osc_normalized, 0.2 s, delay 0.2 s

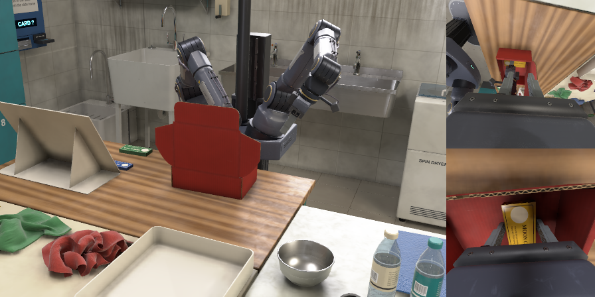R 442 132 17, 0 0 -100, -5 100 0, 67. L 475 343 254, 2 -49 -87, 100 5 0, 30. Base. Camera 1903 727 751, -86 -36 -36, -39 92 2

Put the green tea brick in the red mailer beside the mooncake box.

[-0.004, -0.016, 0.272, 0.001, -0.001, -0.008, -0.23, 0.000, 0.000, 0.000, 0.000, 0.000, 0.000, 0.45, 0.000, 0.000, 0.000]
